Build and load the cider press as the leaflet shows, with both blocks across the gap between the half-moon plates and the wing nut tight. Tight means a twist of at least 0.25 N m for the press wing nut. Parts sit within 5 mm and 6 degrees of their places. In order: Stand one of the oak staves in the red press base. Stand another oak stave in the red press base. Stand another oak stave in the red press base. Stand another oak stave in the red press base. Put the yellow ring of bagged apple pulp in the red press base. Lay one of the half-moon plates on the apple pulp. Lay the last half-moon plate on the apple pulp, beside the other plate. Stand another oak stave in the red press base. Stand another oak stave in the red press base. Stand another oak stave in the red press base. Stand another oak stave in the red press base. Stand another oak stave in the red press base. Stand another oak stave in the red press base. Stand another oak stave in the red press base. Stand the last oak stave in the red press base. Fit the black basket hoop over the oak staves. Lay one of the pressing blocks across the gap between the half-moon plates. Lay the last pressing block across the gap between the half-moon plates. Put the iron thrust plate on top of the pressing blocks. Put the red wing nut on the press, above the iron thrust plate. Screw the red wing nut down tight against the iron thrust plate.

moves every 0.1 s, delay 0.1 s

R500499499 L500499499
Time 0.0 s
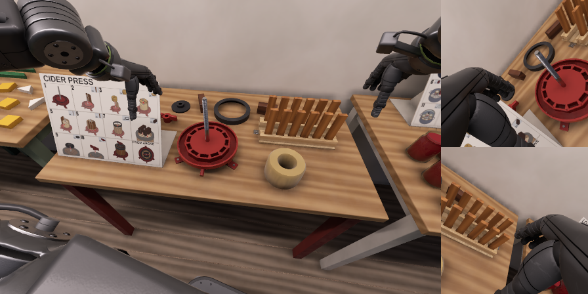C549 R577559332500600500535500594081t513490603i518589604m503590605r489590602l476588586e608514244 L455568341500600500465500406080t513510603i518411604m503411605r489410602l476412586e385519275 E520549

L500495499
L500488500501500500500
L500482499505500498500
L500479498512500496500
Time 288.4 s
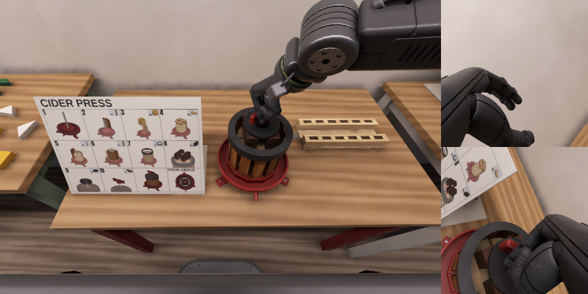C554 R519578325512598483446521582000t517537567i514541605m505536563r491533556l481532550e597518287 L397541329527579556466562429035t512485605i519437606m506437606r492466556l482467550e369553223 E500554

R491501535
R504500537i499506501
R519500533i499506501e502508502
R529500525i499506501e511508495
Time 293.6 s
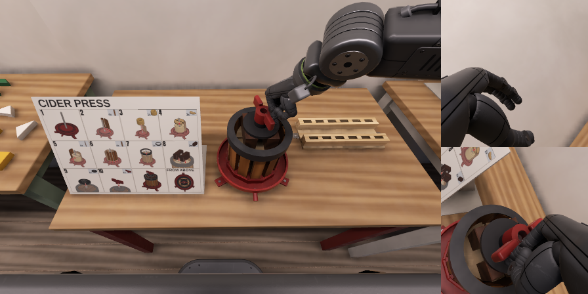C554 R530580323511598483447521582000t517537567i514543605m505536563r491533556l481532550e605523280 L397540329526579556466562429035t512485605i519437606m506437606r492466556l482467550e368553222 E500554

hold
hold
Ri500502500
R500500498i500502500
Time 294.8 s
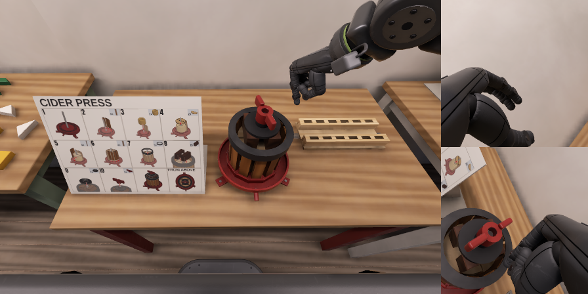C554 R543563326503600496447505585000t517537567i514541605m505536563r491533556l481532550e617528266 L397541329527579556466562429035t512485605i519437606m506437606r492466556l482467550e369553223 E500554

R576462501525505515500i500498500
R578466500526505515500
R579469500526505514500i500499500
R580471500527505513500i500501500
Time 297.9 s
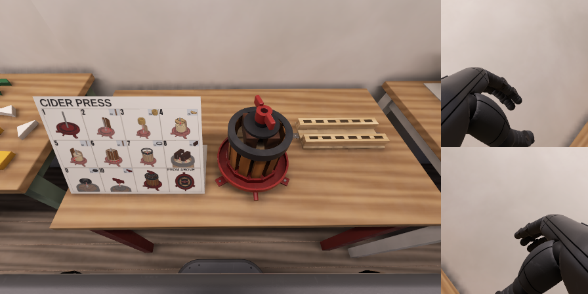C554 R599540329474579556466438571081t513491603i518589604m503588605r490586602l477583588e626561228 L397540330527579556466562429035t512485605i519437606m506437606r492466556l482467550e369553224 E500554

Rr500503500
Rl500501499
hold
hold
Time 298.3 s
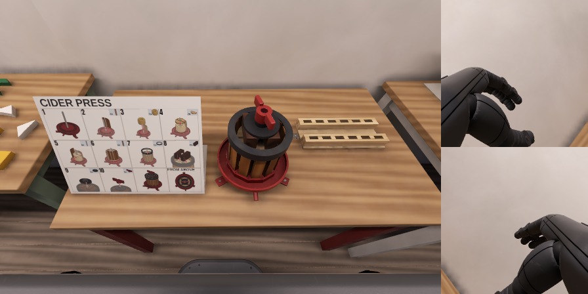C554 R599540329474579556466438571081t513490603i518589604m503590605r490590602l477587586e626561228 L397540330527579556466562429035t512485605i519437606m506437606r492466556l482467550e369553224 E500554

hold
hold
hold
hold
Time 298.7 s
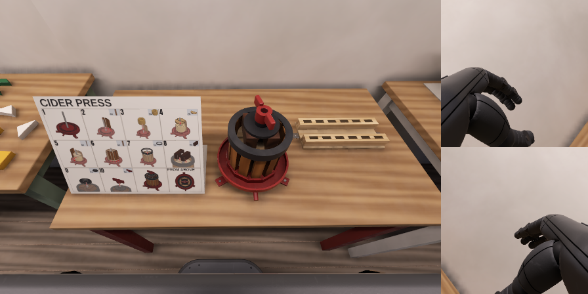C554 R599540329474579556466438571081t513490603i518589604m503590605r490590602l476588585e626561228 L397540330527579556466562429035t512485605i519437606m506437606r492466556l482467550e369553224 E500554

hold
hold
hold
hold
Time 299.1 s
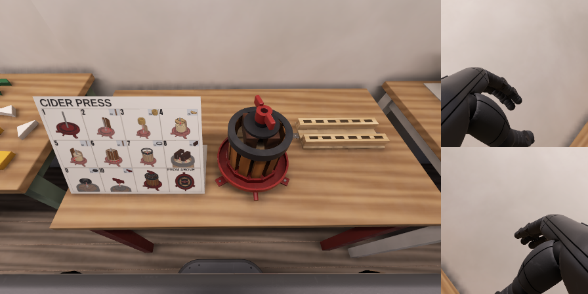C554 R599540329474579556466438571081t513490603i518589604m503590605r490590602l476588585e626561228 L397540330527579556466562429035t512485605i519437606m506437606r492466556l482467550e369553224 E500554

done
